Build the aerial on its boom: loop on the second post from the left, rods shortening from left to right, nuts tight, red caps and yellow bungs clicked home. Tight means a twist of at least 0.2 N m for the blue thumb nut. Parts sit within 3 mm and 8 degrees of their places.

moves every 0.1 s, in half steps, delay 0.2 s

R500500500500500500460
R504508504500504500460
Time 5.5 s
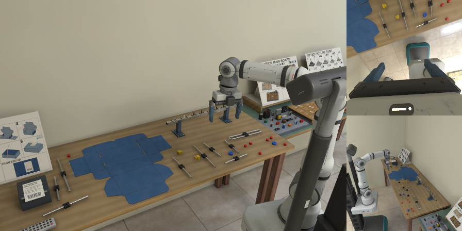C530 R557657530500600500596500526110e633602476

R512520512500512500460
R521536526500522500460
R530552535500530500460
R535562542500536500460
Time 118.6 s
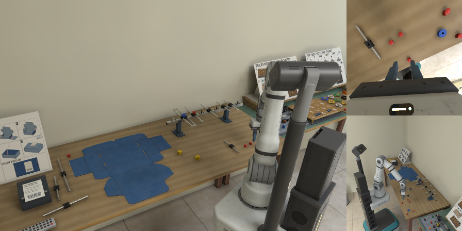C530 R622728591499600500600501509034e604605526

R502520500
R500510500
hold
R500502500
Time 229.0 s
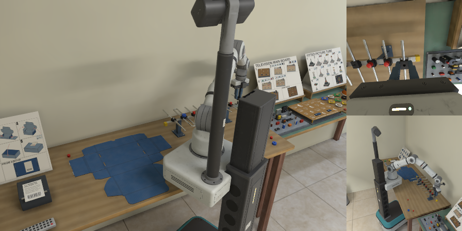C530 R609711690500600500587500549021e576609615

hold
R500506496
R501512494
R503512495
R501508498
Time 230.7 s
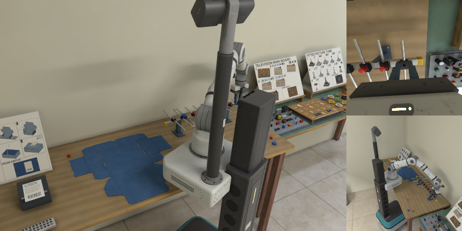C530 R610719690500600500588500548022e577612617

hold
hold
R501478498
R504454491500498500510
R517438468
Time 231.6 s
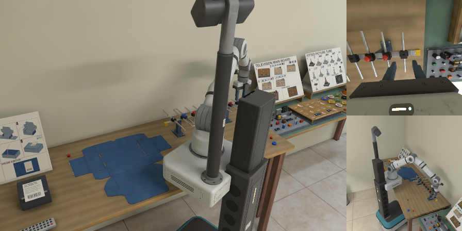C530 R613709684500600500587500549044e578604611

R554512399498496499500
R553518401500496500500
R552524403500496500500
R552532403498496499500
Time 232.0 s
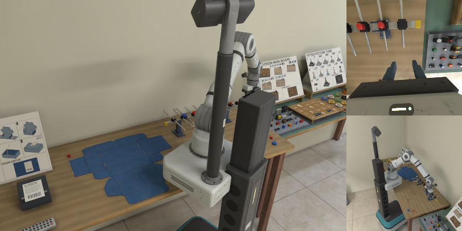C530 R624709664500600500586500551044e582595601

R551534405498496499500
R551536405500496500500
R553536406500496500500
R551538405498496499500
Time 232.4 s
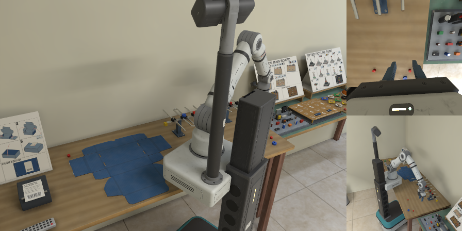C530 R634715644500600500584500554044e589593592

R550538407498496499500
R548546412500496500500
R542552425500496500500
R526556448
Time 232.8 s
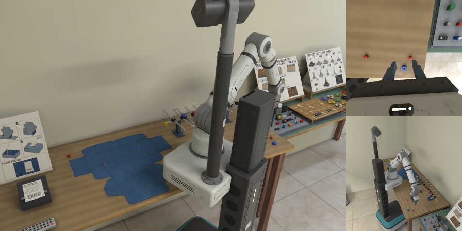C530 R645722625500600500583500556044e598594585

R512552475
R504538491
R503522499
R500510500
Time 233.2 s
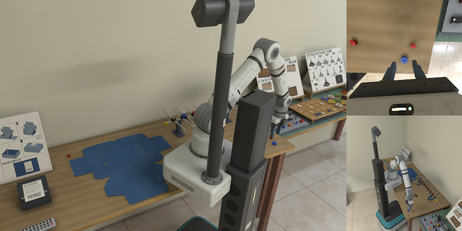C530 R651733613499600500582500558044e606599582

R498506499
hold
R500500500
hold
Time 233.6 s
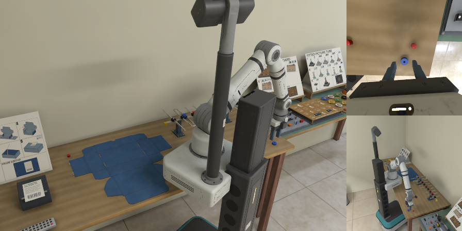C530 R651737613500600500582500558044e608601583

hold
R504516497
R505534494
R503542493
R502534496
R501520498
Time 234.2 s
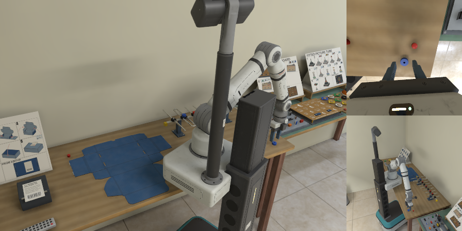C530 R652740612500600500582500558044e610604584

R502508501
hold
R500500500500500500470
hold
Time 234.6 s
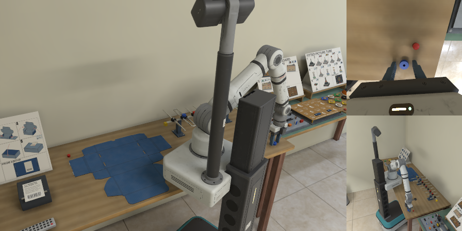C530 R652745612500600500582500558044e612607585

hold
hold
hold
hold
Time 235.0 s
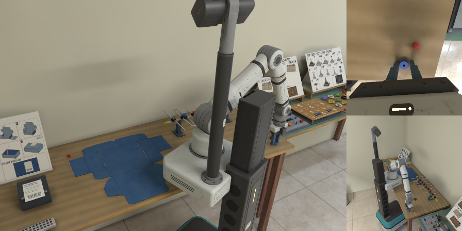C530 R652745612500600500582500558026e612607585

hold
hold
R497478501
R491454500
R471430504
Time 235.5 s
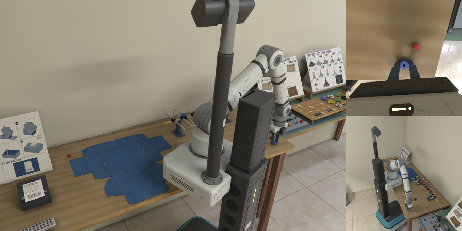C530 R652745612500600500582500558025e612607585

R446424508500498500500
R419436513
R399454512500496500500
R390464513
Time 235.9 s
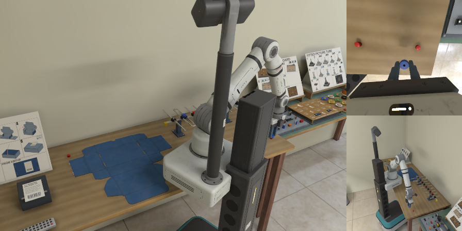C530 R645731613500600500581499558025e604597582

R389466514499498502500
R389466514499498502500
R391468515499496502500
R391468515
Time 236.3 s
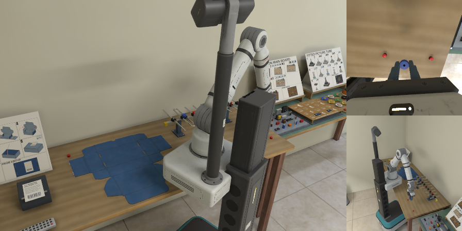C530 R622724616501600500580500560025e590586583

R389468514499496502500
R389466514
R389466514
R391468515501498503500
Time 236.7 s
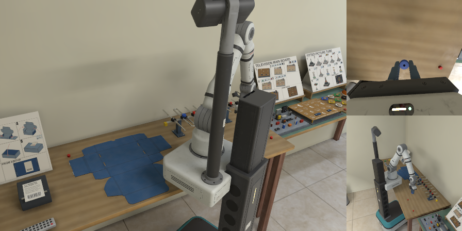C530 R600717619501600500579500562025e575578582

R391470515501496503500
R389470516
R389474516500496500500
R387478515
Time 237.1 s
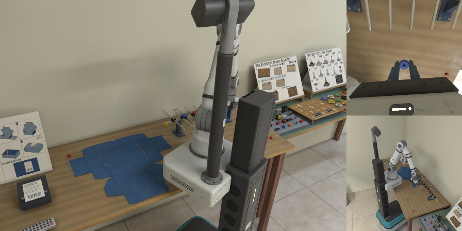C530 R577710622500600500578500563025e561572579

R389482516499496502500
R386484517
R386488517501498503500
R386488517501498503500
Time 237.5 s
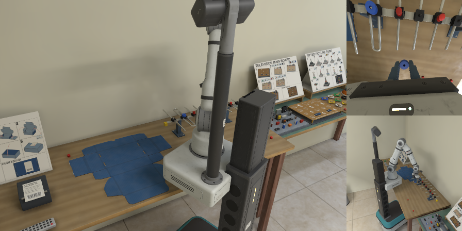C530 R554706625501600500576499565025e548569575

R386488517499496502500
R385488519499496502500
R385492519
R388498518501498503500
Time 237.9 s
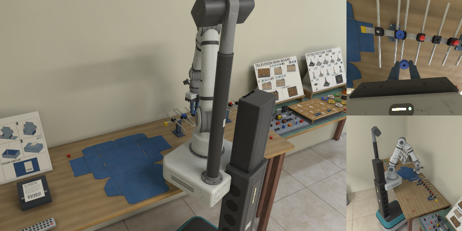C530 R531704628501600500575500566025e538569575

R395510517499496502500
R423530513
R456546508
R482540505
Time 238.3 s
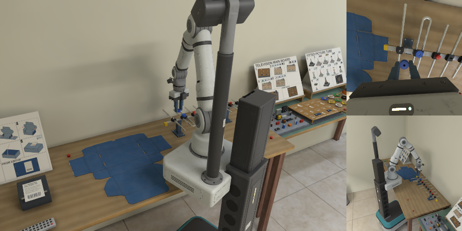C530 R509704631501600500573500568025e529571577

R495526502502500501500
R500514500
R502510501
hold
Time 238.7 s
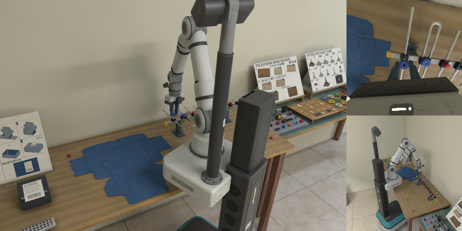C530 R505711632500600500573500568025e524575584

hold
hold
R496506503
R492510507500498500500
R495512506
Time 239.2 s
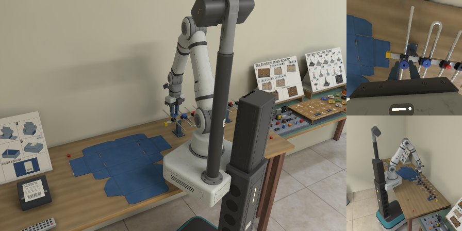C530 R505712632500600500573500568025e524576585

R498510504
R500508500
R500508500
R500508500
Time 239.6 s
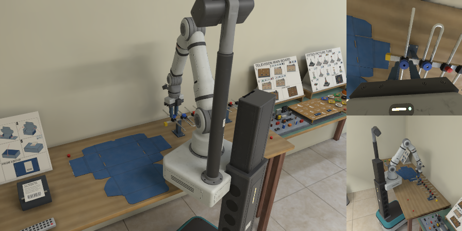C530 R505715633500600500572500569025e522577587

R500508500
hold
hold
R500502500500546500500
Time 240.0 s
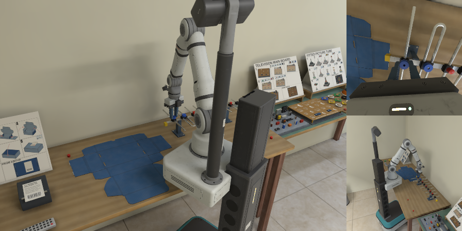C530 R504716633500600500573500569025e522578588

R500502500500592500500
R500502500500616500500
R500502500500618500500
R500502500500618500500
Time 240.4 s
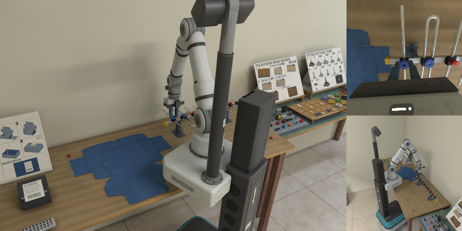C530 R504716633500600500590500544025e522578588

R500502500500618500500
R498502499500618500500
R498502499500620500500
R498500499500620500500
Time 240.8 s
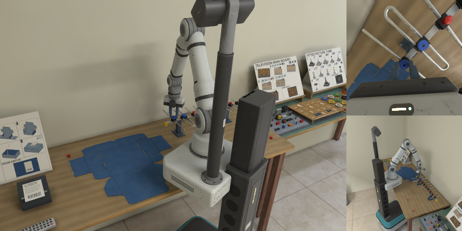C530 R505716633500600500593500464025e522578588

R498500499499618502500
R498500499499618502500
R498500499500618500500
R497500501500618500500
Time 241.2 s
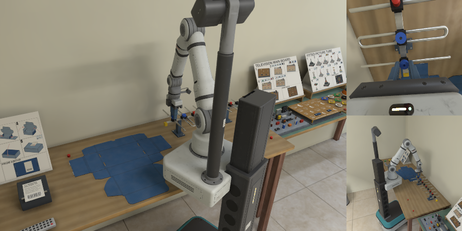C530 R505716633500600500537500407025e522578588

R497500501500618500500
R497500501500618500500
R497500501499610502500
R497500501499572502500
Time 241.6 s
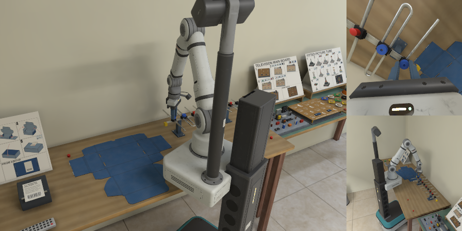C530 R505716633500600500456500410025e522578588

R499500502500532500500
hold
hold
R499500502499500502510
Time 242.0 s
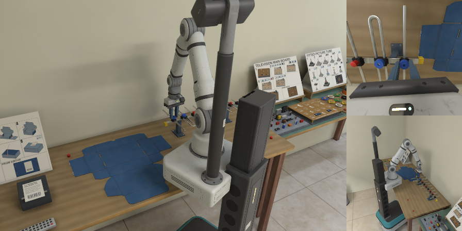C530 R505716633500600500417500444025e522578588

R499500502499500502509
hold
hold
hold
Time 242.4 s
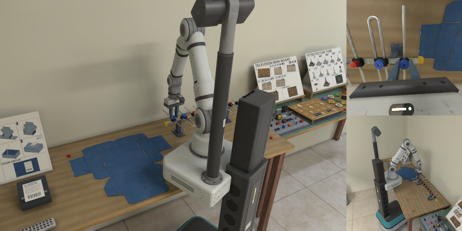C530 R505716633500600500417500445025e522578588

hold
hold
hold
R500498500500492500500
R500498500500454500500
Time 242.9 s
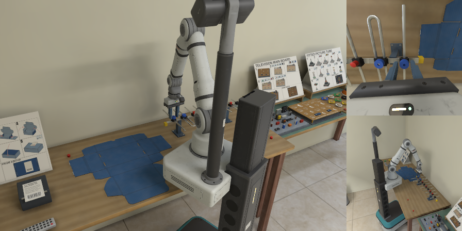C530 R504716633500600500417500445034e522578588

R500500500500410500500
R500500500500386500500
R500500500502382501500
R500500500502382501500
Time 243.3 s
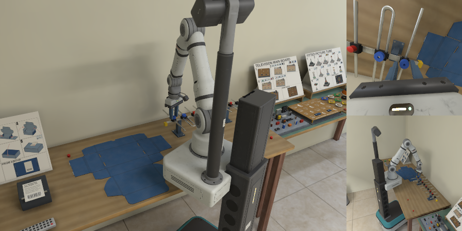C530 R505716633500600500446500416034e522578588

R500500500500384500500
R500500500500382500500
R500500500500382500500
R501500498500382500500
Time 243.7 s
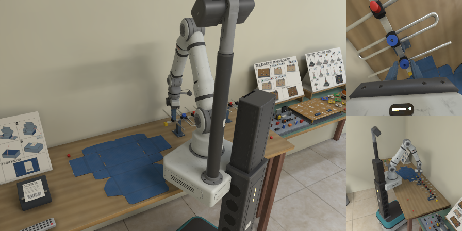C530 R504716633500600500526500403034e522578588

R500498500500382500500
R500500500500382500500
R500500500500382500500
R501500498500382500500
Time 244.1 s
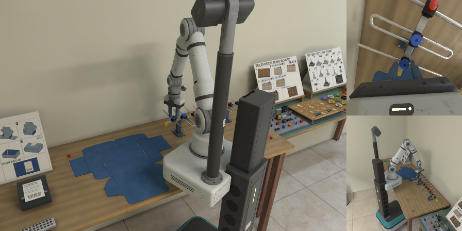C530 R504716633500600500589500455034e522578588

R500498500500382500500
R500500500500382500500
R500500500500382500500
R500500500500384500500
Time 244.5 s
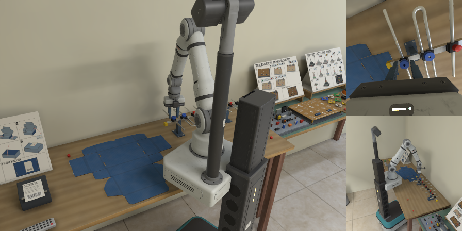C530 R504716633500600500593500535034e522578588

R500498500500384500500
R500500500502382501500
R500500500502382501500
R501500498500382500500
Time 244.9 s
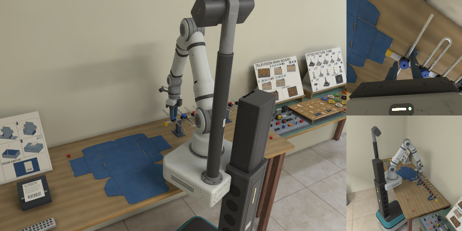C530 R504716633500600500537500593034e522578588

R501500498500382500500
R500500500500382500500
R500500500500382500500
R500498500500382500500
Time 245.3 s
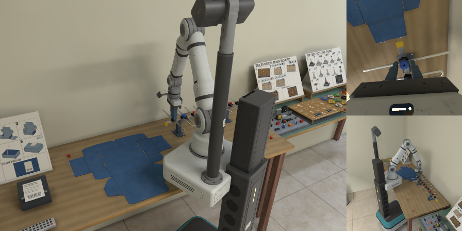C530 R504716633500600500456500590034e522578588

R500500500502382501500
R500500500502382501500
R500500500500390500500
R500498500500428500500
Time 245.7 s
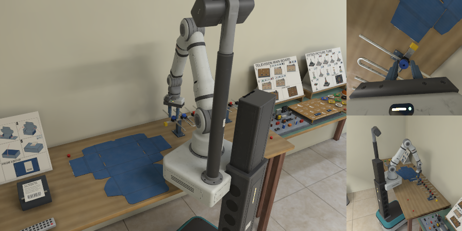C530 R504716633500600500404500527034e522578588

hold
hold
R500500500500500500480
hold
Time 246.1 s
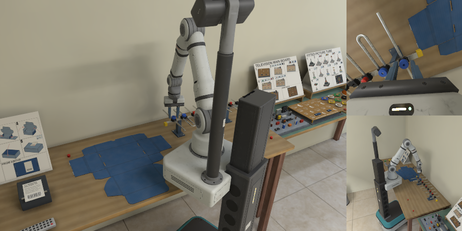C530 R504716633500600500401500485034e522578588

hold
hold
hold
hold
